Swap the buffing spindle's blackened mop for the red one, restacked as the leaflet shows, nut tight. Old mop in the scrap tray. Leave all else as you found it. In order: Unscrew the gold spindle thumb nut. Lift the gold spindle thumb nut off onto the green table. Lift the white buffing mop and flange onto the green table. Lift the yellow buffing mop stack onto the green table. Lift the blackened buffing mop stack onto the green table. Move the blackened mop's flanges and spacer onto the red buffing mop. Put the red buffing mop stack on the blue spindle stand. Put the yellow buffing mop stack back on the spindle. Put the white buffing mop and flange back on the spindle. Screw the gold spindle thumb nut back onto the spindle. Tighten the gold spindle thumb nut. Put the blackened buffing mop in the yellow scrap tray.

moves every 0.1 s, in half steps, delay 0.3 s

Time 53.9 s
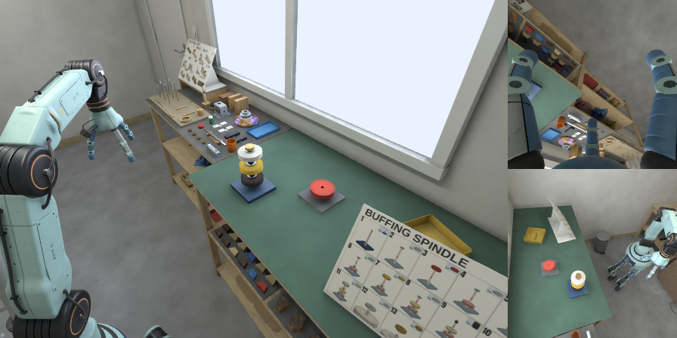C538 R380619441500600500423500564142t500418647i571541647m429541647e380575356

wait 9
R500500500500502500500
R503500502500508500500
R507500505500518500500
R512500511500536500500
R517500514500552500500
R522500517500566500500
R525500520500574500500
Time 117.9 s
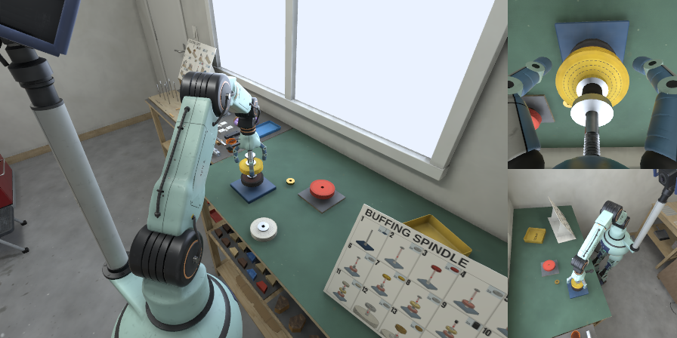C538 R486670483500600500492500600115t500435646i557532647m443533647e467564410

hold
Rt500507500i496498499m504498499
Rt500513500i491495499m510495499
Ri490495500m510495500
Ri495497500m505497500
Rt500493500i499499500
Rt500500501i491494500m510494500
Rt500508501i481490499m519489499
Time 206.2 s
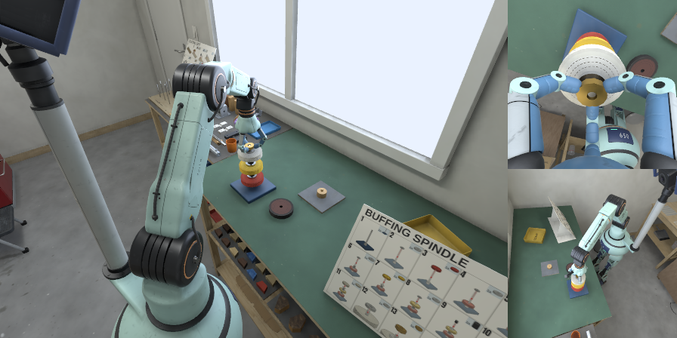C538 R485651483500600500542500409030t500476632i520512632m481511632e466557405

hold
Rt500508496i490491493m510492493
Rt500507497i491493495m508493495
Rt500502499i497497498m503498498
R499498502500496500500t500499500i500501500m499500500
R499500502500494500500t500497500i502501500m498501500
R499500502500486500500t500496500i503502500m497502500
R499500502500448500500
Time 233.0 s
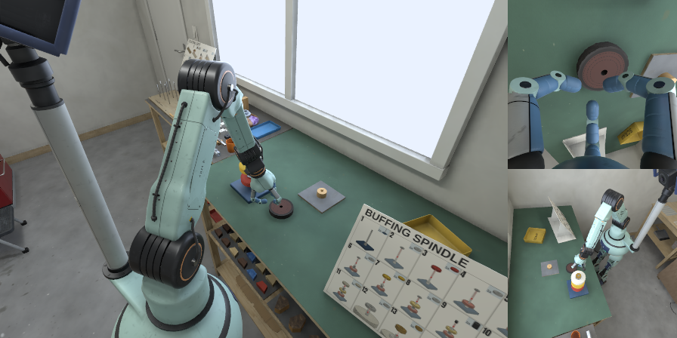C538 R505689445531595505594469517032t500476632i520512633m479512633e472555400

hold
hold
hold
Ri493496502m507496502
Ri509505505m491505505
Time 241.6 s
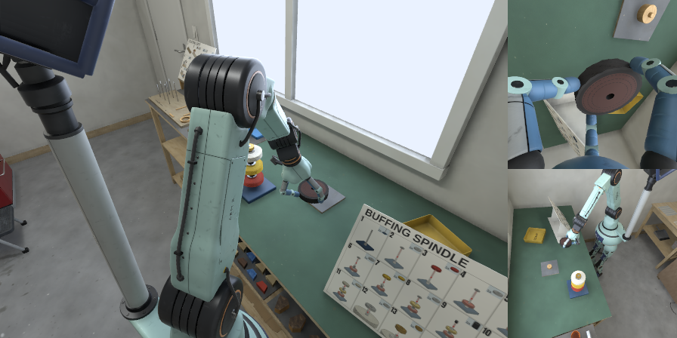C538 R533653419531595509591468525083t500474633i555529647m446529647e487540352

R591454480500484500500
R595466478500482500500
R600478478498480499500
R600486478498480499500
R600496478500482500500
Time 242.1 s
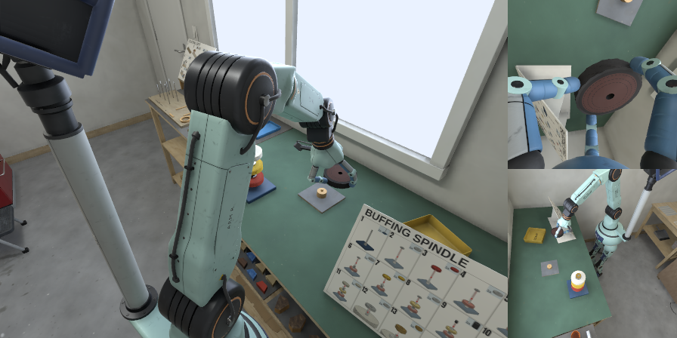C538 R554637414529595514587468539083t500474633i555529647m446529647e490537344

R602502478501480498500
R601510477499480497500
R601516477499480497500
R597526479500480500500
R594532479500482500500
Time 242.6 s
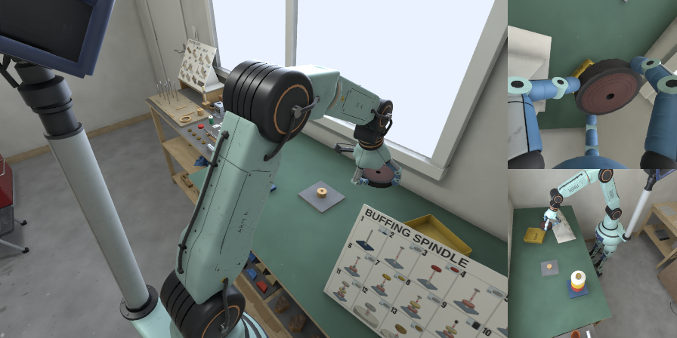C538 R581635409526595518578468554083t500474633i555529647m446529647e502541345

R592540478501482498500
R590546479501480498500
R586554481501480498500
R582562483499482497500
R572572484499484497500
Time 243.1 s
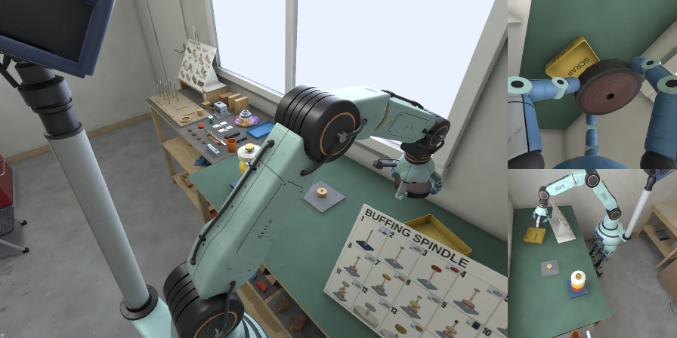C538 R607643403521595523567469568083t500474633i555529647m446529647e521553348

R563578485501484498500
R551586489500484500500
R540592491500484500500
R528588495501488498500
R518576495501490498500
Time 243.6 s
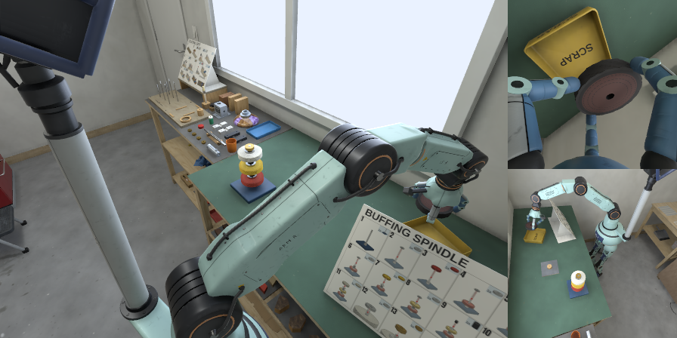C538 R627662399517595525554469578083t500474633i555529647m446529647e540572349

R508552498501494498500
R503534499501496498500
R500516500
hold
hold
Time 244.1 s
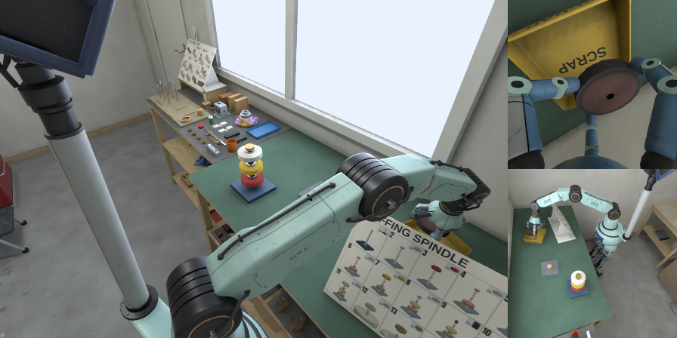C538 R633681398515595527546469583083t500474633i555529647m446529647e549589349

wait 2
R500506500500498500500
R501514498500496500500
R501524498500492500500
R503534499500490500500
R501544498
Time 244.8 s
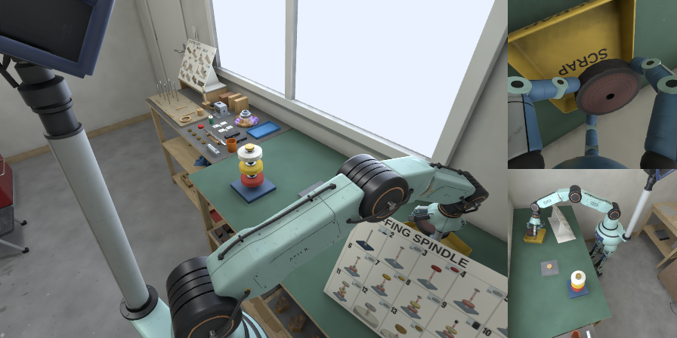C538 R633683397515595528545469584083t500474633i555529647m446529647e549590349

R501548498
R500546500
R500540500
R500530500
R500520500
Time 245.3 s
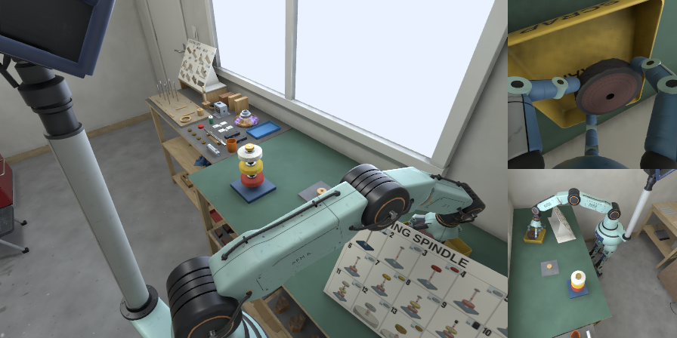C538 R633693397513595528541469586083t500474633i555529647m446529647e552597350

R500510500
R500504500
R500502500
hold
hold
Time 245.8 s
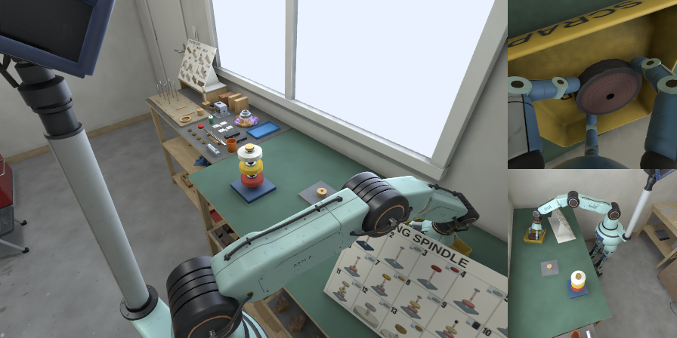C538 R633700397513595528541469586083t500474633i555529647m446529647e553602350

Rt500500501i508504500m491505500
Rt500500501i509505500m490506499
Rt500500499i510506499m488507498
Rt500500499i503502499m495503499
Ri498499500m501499501
Ri496498500m504497501
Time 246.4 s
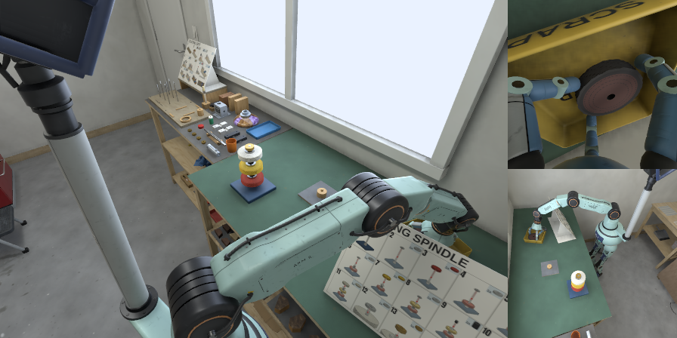C538 R633701397513595528541469586094t500474634i562533647m439533646e553602350

hold
Ri498499500
hold
Rm501500500
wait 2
R499500497
R496496495
R496486495
R498472496i500501500m501501500
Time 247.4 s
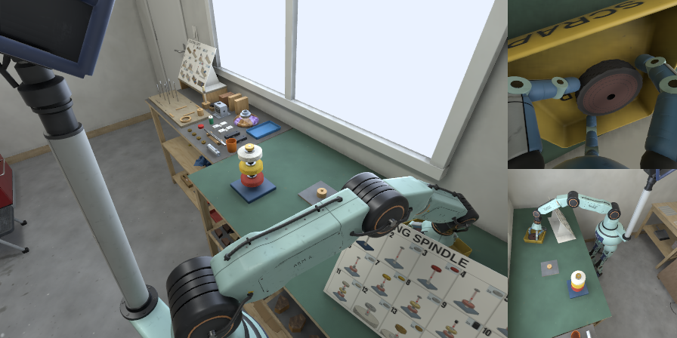C538 R633701397513595528541469586092t500474633i560532647m440533646e553602350

R499454497i500502500
R499440497m500501500
R500430500m500501500
R500428500
R500426500
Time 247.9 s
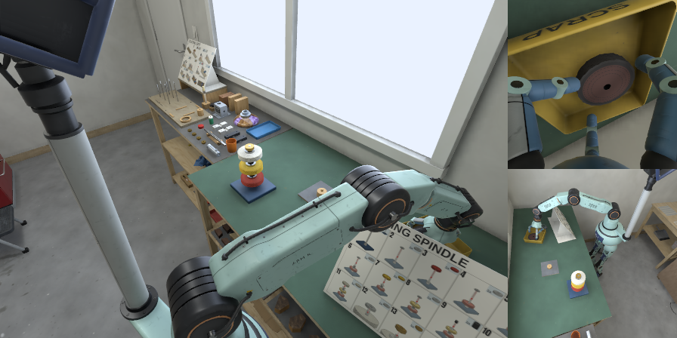C538 R633693396513595528541469586092t500474633i560534647m440534646e552597349

R500426500
R500434500
R502446501
R502462501
R500476500
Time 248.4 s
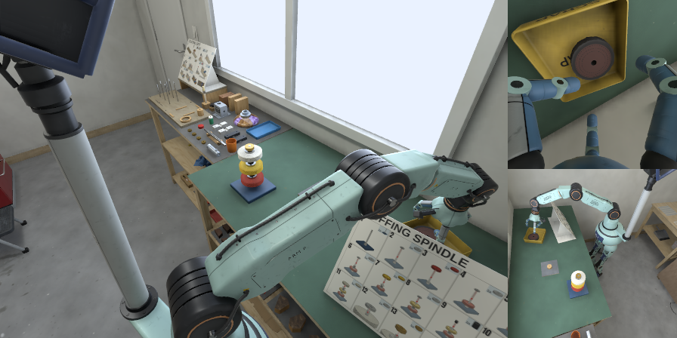C538 R632673396514595528541469586093t500474633i560534647m440534646e548586348

R501488498
hold
hold
hold
hold
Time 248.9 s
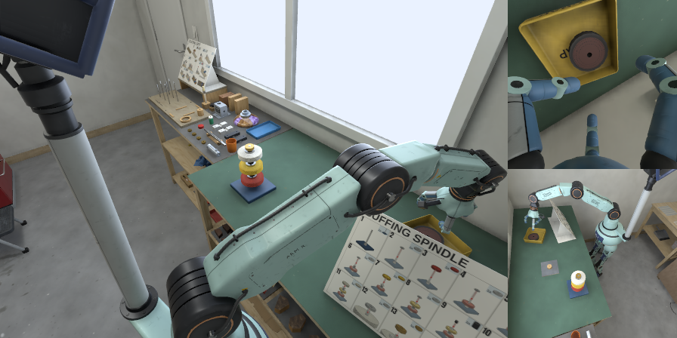C538 R633665396513595528541469586093t500474633i560534647m440534646e547583347

hold
hold
hold
hold
hold
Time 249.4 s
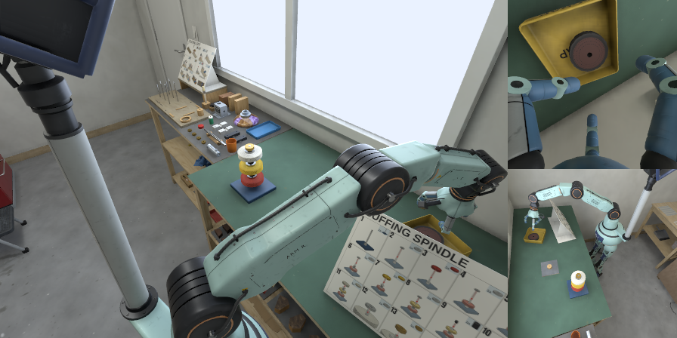C538 R633665396513595528541469586093t500474633i560534647m440534646e547583347

hold
hold
hold
hold
hold
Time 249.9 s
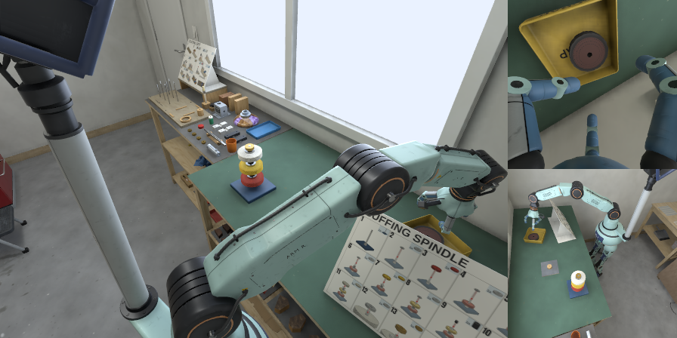C538 R633665396513595528541469586093t500474633i560534647m440534646e547583347

done
